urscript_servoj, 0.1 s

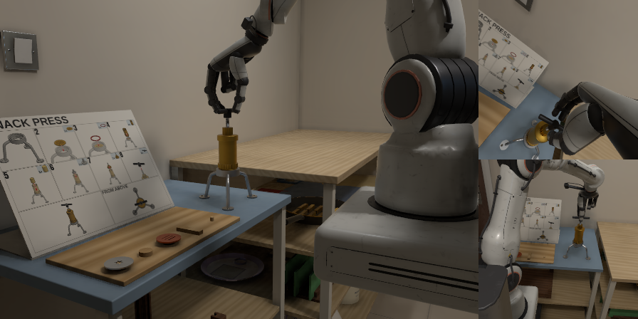R joints 38 13 99 19 47 -66, 599 -306 275, 0 0 -100, 100 -7 0, 34, tips 21 39 177, 34 94 178, 9 94 177, -14 58 91, -31 56 82. Torso joints 508. Base. Camera 14 710 324, 47 -87 -17, -88 -47 0
servoj([0.6668, 0.2271, 1.7282, 0.3381, 0.8187, -1.1544])
rq_move(191)
set_thumb([0.021, 0.039, 0.177])
set_index([0.034, 0.094, 0.178])
set_middle([0.009, 0.094, 0.177])
set_ring([-0.014, 0.058, 0.091])
set_little([-0.031, 0.056, 0.082])
set_torso([0.508])
set_base([0.000, 0.000, 0.0000])

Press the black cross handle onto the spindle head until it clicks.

servoj([0.6664, 0.2116, 1.6972, 0.2973, 0.8654, -1.1317])
rq_move(175)
set_thumb([0.021, 0.034, 0.176])
set_index([0.034, 0.099, 0.178])
set_middle([0.009, 0.099, 0.177])
set_ring([-0.014, 0.058, 0.093])
set_little([-0.030, 0.056, 0.084])
set_base([0.000, 0.000, 0.0004])
